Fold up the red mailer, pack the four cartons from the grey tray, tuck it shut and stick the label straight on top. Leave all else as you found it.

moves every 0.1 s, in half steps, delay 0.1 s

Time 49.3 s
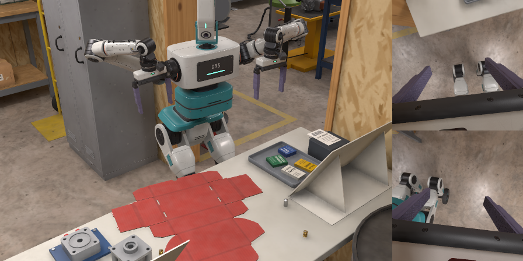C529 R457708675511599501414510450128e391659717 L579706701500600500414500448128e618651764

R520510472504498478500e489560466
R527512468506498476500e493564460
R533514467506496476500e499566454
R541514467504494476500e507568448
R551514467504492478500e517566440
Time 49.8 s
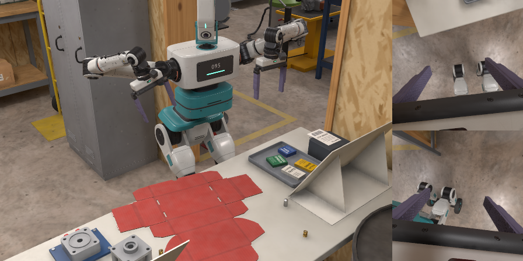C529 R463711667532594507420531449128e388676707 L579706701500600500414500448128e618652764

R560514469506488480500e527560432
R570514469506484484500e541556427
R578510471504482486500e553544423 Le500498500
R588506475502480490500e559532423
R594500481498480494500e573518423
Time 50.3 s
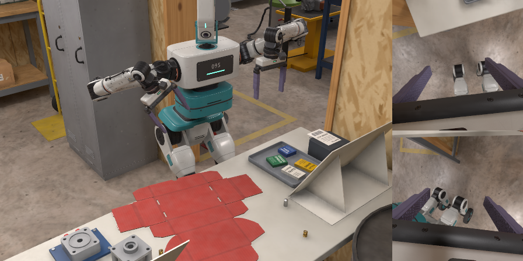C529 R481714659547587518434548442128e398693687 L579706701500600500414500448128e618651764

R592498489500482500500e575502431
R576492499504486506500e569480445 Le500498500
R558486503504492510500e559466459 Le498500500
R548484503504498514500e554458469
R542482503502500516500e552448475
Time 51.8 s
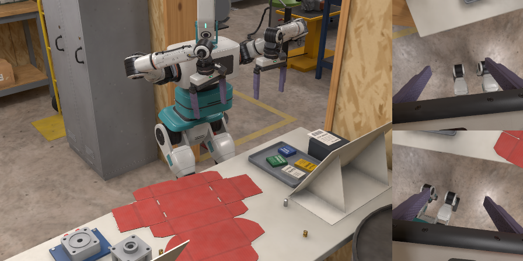C529 R514699652509599511421514440128e441657669 L579706701500600500414500448128e618651764

R492472488488512510500e512464520
R492478490490510508500e508472516
R494482492494506506500e506478514
R496488494496506504500e504484512
R498494496
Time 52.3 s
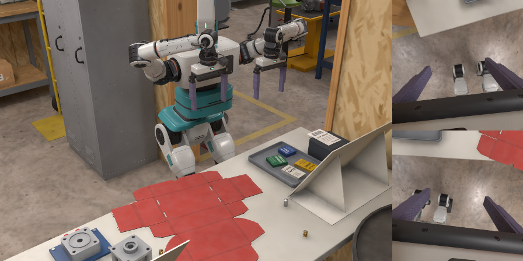C529 R512692649501600501415501447128e445648674 L579706701500600500414500448128e618651764

R500498498498500500500
R500500500
hold
hold
hold
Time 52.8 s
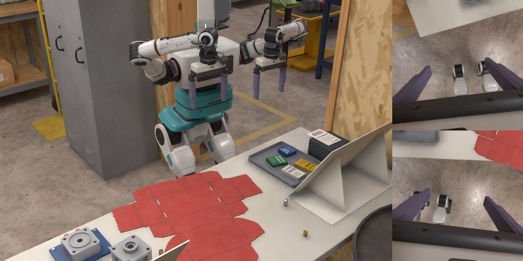C529 R512691648500600500414500448128e445647675 L579706701500600500414500448128e618651764

B499500495
B498500487
B497500478
R498500500 L498500500 B496500470
B494500463
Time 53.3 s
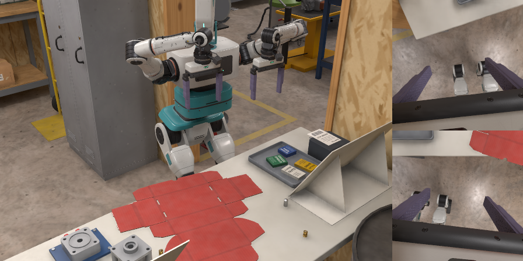C529 R505691649500600500412500453128e441647678 L575706698500600500412500453128e617651760

R498500500 B493500456
B493501448
R498500500 B492501442
L500500498 B491500437
B490500432
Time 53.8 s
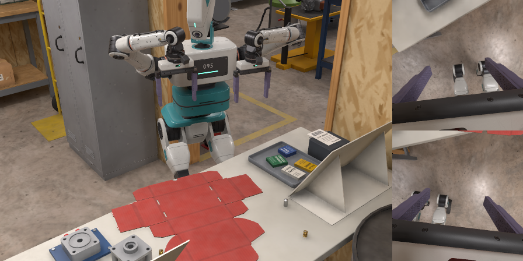C529 R478691655500600500404500471128e422647694 L556706689500600500404500471128e610651743

L498500500 B489501427
B489501424
B489501422
R498500500 B488501421
B488501420
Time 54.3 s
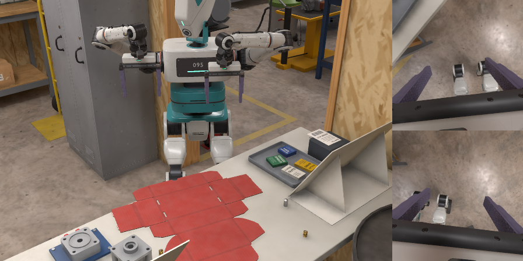C529 R441691673500600500400500499128e399647726 L525706683500600500400500500128e593651720

R500498502500502500500 B488501421
B489501422
L500500500 B489501424
B489500427
B490500431
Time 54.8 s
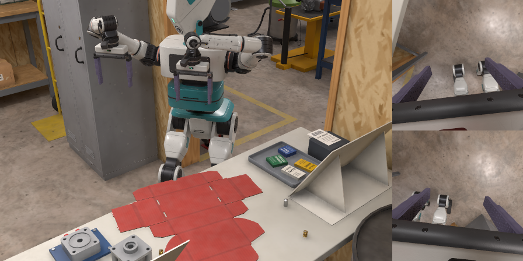C529 R410691703500600500405500530128e386647767 L494706687500600500404500530128e569651701

B491501435
B491501440
R502500498 B492500447
B493500454
B495500461
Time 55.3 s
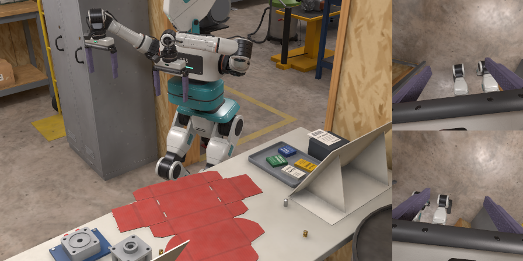C529 R393691732500600499414500552128e384647800 L471706697500600500414500551128e546651693

L502500498 B496500469
B497500477
R500500498 L502500500 B497500485
R502500498502498500500 L502500500 B499500493
R502500498 B503500498
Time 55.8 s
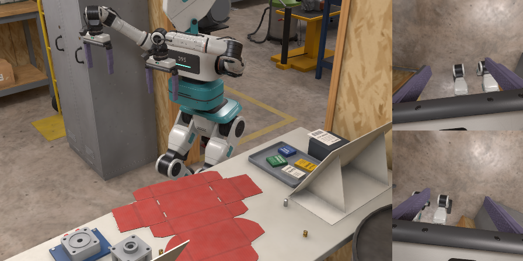C529 R388691744500600500420500559128e387647815 L463706702500600500419500559128e536651690

R500500498500500500500 B510500500
B518500501
B526500500
B533500500
B540500500
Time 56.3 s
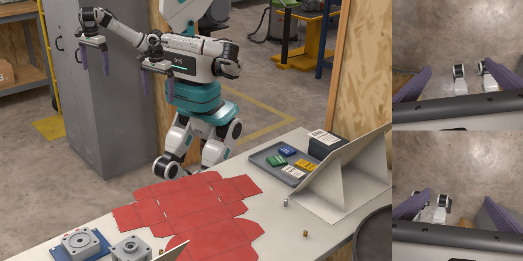C529 R383691736500600500419500559128e382647809 L457706694500600500419500559128e531651684

B546500500
B552500500
B557500500
B561500500
B564500500
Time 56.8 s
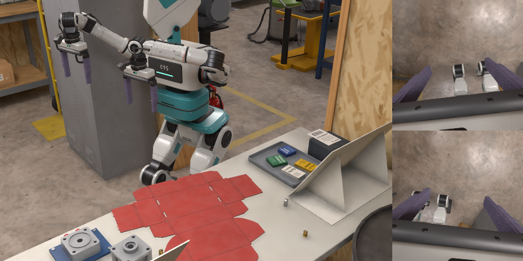C529 R366691713500600500419500559128e367647787 L441706671500600500419500559128e516651663

B567500500
B568500500
B569500501
B568500501
B567500500
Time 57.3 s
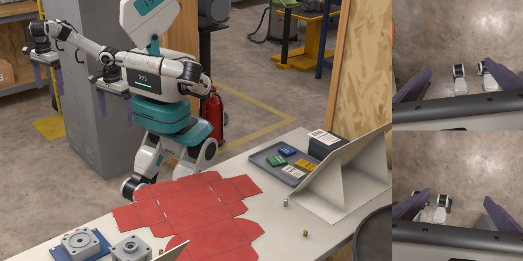C529 R344691682500600500419500559128e344647757 L418706640500600500419500559128e493651632

B565500500
B562500500
B558500500
B554500500
B548500500
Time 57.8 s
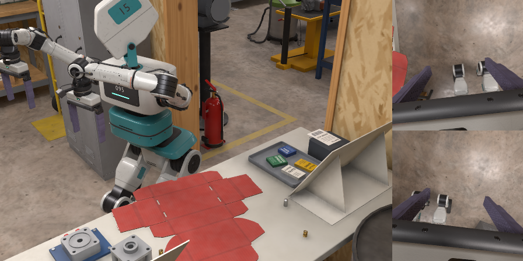C529 R323691654500600500419500559128e323647728 L398706612500600500419500559128e473651604

B542500500
B535500500
B528500500
B520500500
B512500500
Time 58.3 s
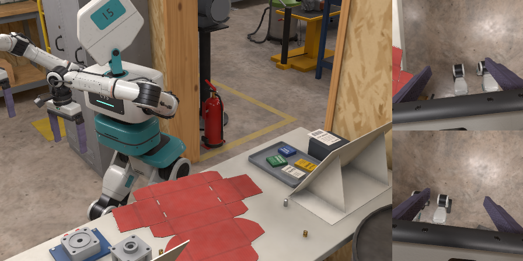C529 R311691638500600500419500559128e310647710 L386706596500600500419500559128e459651586

B505500501
B500500505
B498500513
B499500523
R502500498 L502500498 B499500532
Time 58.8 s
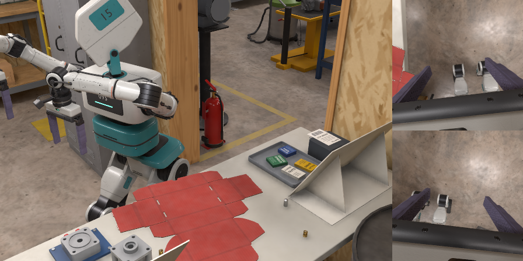C529 R312691633500600500418500557128e308647706 L388706594500600500417500556128e460651584

B498500540
B497500548
R500500500 L502500500 B497500555
R500500498 B496500561
B496500567
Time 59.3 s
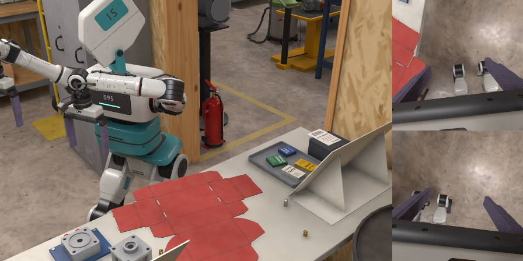C529 R326691615500600500409500541128e309647687 L408706589500600500409500541128e479651592

R502500500 B496500572
B495500575
B495499577
B495499578
B495500578
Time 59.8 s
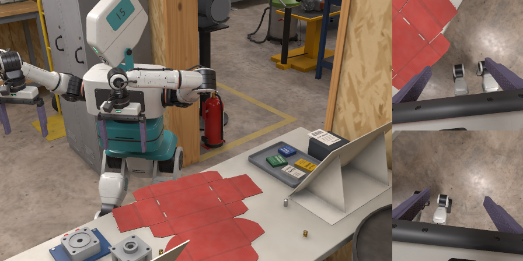C529 R354691591500600500401500513128e317647656 L439706590500600500401500513128e506651613

B495500578
B495500576
B496500572
B496499568
B496499563
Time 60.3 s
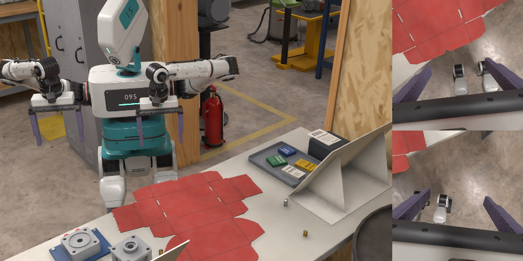C529 R388691577500600500401500484128e334647628 L470706601500600500401500484128e528651642

B496500556
B497500549
B498500542
R498500500 B498500534
R498500500 B498500525
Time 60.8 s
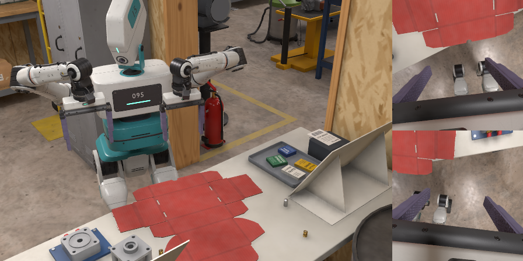C529 R412691573500600500406500465128e351647612 L488706613500600500407500465128e537651666

L498500500 B499500516
R496500500
L498500498
hold
hold
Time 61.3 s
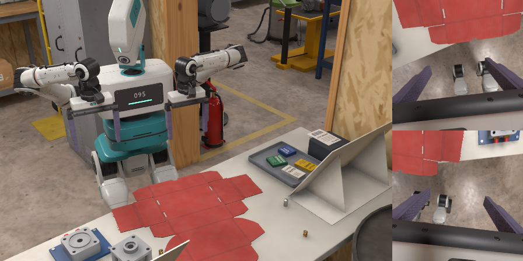C529 R417691573500600500408500461128e355647609 L491706615500600500408500461128e538651672

hold
R526512510490482498460 L519506458500500500477
R552522521480464496460 L537510417
R564526521478458496460 L546516403
R564526523478458496460 L544516401e459518449
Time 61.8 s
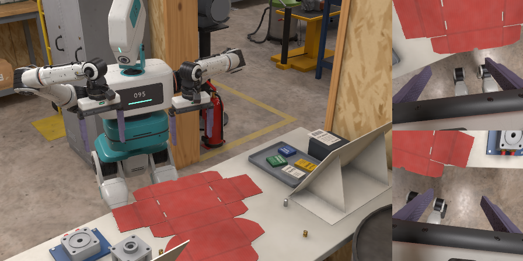C529 R424694576503600491416497446102e354647609 L497707604500600501408500461128e536654668

R562526525478458496469 L542516405
R562524525478458494500e508496500 L539520411
R564524525478458494500 L535536421
R564524525478458494500 L529550434
R564524525480458494500 L523568450
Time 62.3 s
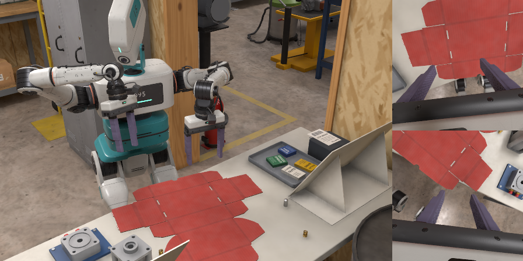C529 R442701583514595472444485418060e357646608 L507715580499600501408500461105e523661653

R564524527478458496500 L517582464
R564528527478456496500e518502494 L510590474
R562530525478456494500e514504492 L508586482
R554536521478458494500e510512488 L504554490
R546540519478458494500
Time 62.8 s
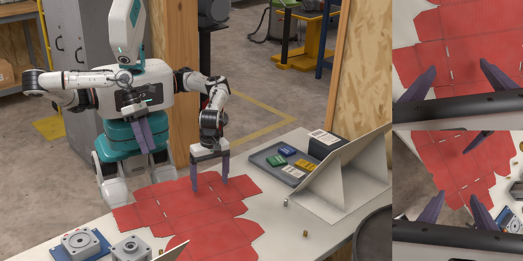C529 R459709590533587462480467408060e362648606 L511737573500600501408500461105e520674646

R538546517478458494500 L500500500
R532550513478460494500
R526556510480460496500
R520562508480460496500
R518564508478458494500e486544482
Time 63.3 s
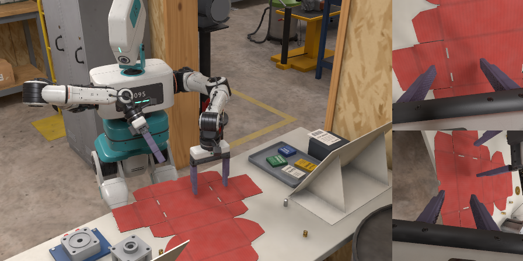C529 R469723594552577462514449415060e363655601 L511737572500600500408500461105e521675647

R516560508480460496500
R508536506488476498500
R502512502
hold
hold
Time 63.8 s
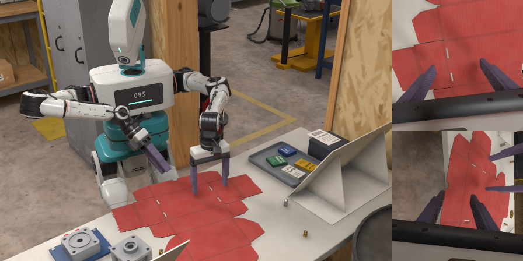C529 R471734596562571466531439427060e361664597 L511737572500600500408500461105e521675647

L502524496
L506544494500502500500
L506546494e502516498
L504536496
L502530498
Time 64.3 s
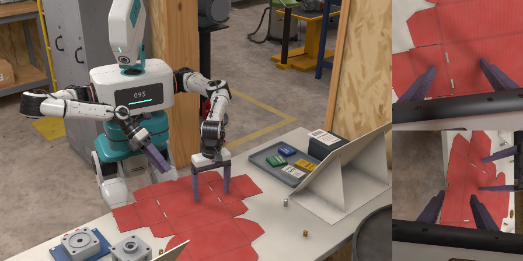C529 R471734595562571466531439427060e361664597 L512745571500600500408500462105e521678646

L500528498
R502502498500500500500 L500530498
hold
hold
R502540492 L496526500
R504574486 L494524500
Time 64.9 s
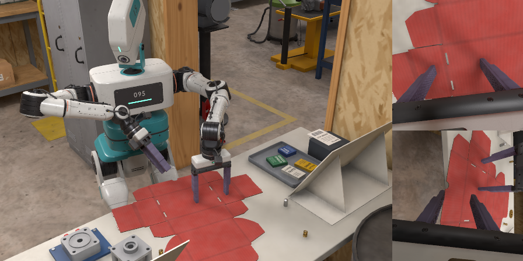C529 R471733596562571466530438427060e361664597 L512746571500600500408500462105e521679646

R508566476 L492522500
R510536472
R510502472502500500500
R508478474506500502500
R506466476516500508500e504448516
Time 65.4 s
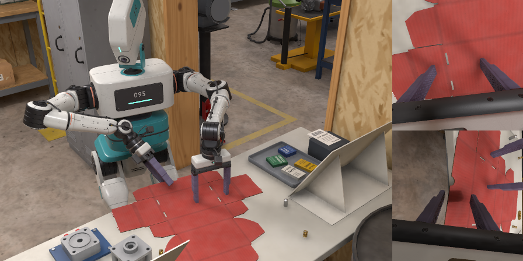C529 R473745590562571466531439427060e364672594 L512746571500600499408500462105e521679646

R510460470522502510500
R517460460526504512500
R523464454528504512500
R525474452530504514500
R523486452534502515500
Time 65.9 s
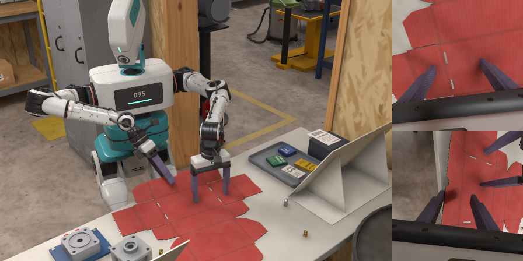C529 R476736583553583483536460415061e367662596 L511746571500600499408500461105e521679646

R521496452536502515500
R519504452536502515500
R521510454530500510500
R519518456520500506500
R515524462510502504500
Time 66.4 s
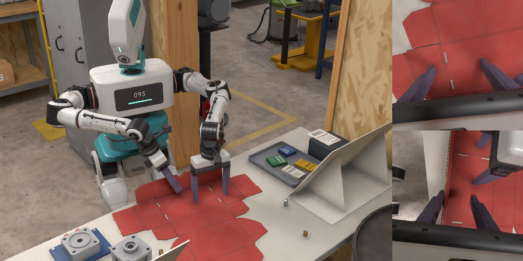C529 R481734571541591512539495408061e385672593 L511746571500600499408500461105e521679646

R513528466
R508522476
R502512492
R494500514e478484500
R485494532e460474499
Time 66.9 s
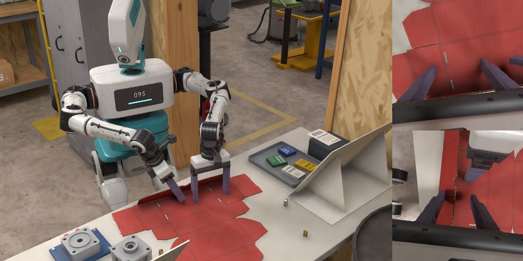C529 R483737566539590517539501408061e393677593 L511746571500600499408500461105e521679646

R481506544500500502500
R481522546504500502500
R481536544
R483538538504500502460
R490526524504498502460
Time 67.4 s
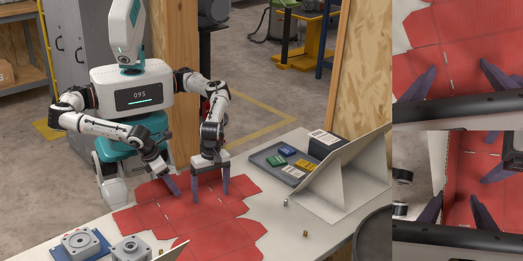C529 R479741577538591517538501408060e383674592 L511746571500600499408500461105e521679646

R498510508502498500460
hold
R500500498
R500502496500500500460
R500504498502500502475
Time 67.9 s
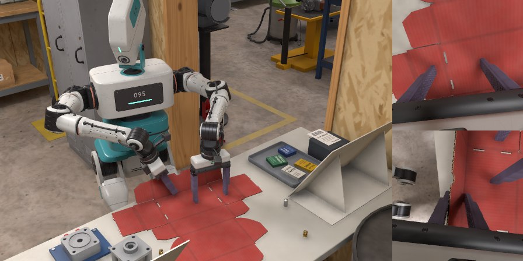C529 R477743580538591519539503408025e381676592 L511746571500600499408500461105e521679646

R500504500502500502500
hold
hold
hold
hold
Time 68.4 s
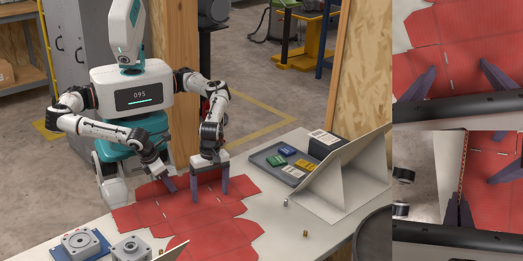C529 R478743579538591518539502408002e382676592 L511746571500600500407500462105e521679646

L504490500500498500500
L506458500498498502465
L520438502494498510500
R498504506 L536444505488496516500
R500502518 L554462507482496524500e577488551
R503500534500496500500e498486504 L566470507477496532500e585500561
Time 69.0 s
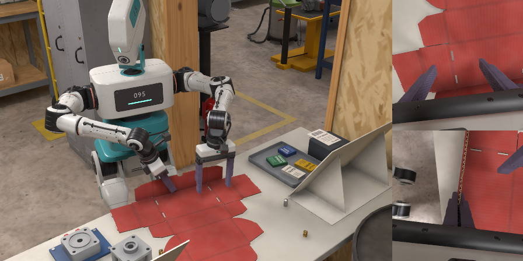C529 R478743580538591519539503408002e381675592 L515735572494600495409492460090e527675650

R505500542 L574472509475496534500e581514561
R509500544 L574472509475496534500e569522559
R507500542502496502500 L572472509475494534500e557524553
R509502540 L568474507477494532500
R507504538 L544484505486498520500
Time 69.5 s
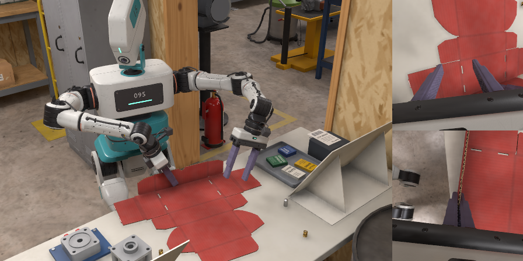C529 R479743590538591519540503409002e381672593 L535727574465589472418456463070e547678667

R505504534
R502504520
hold
R500504502
hold
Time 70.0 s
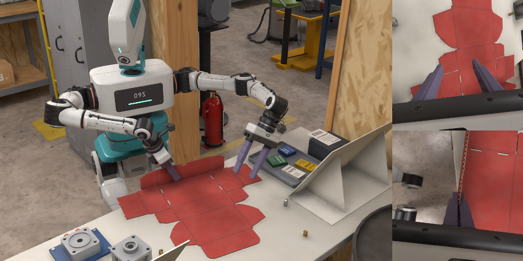C529 R480743597538591520541503409002e381671593 L540725575457584466423447465070e550680670

hold
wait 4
R500486500500498502505 L502528498
R498466500 L504554498
R498454498500500500500 L506564500
R498454498e496478506 L506556502
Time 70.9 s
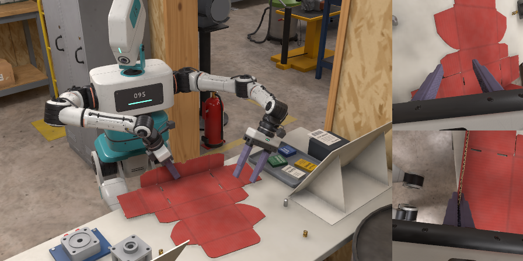C529 R480740597537591520541503409002e381670593 L540731575457584466423447465070e551683670

R498454498e498476508 L504534502
R498458498 L500512500
R498476500 L486502494
R500496500502502500500 L474502488
R500528500 L468504485500502500500
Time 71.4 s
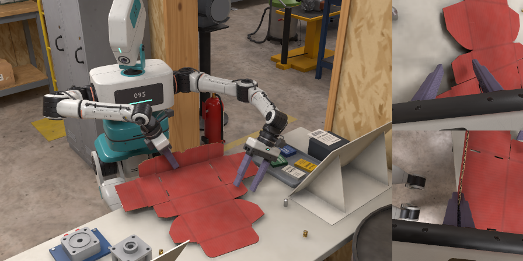C529 R480729597537591520541503409003e380665595 L540739574457584466423447465070e551687670

R500554498 L472504488
R500562498e502522492 L484502492
R502556500
R502546502
R502536500 L494500500502500498500
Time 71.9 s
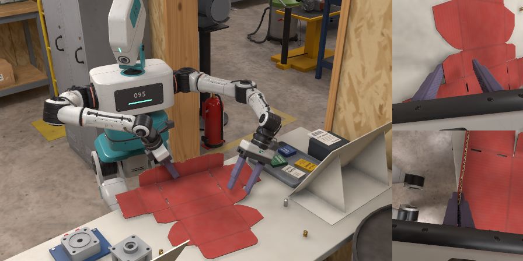C529 R480741597538591520540504408003e381670593 L535739572458584466423447466070e550687668

R502522500 L488492498504500490500
L484486494508500480500
L478486490510500474500e474460476
L476488490510500474500e470460474
L482492490510500476500
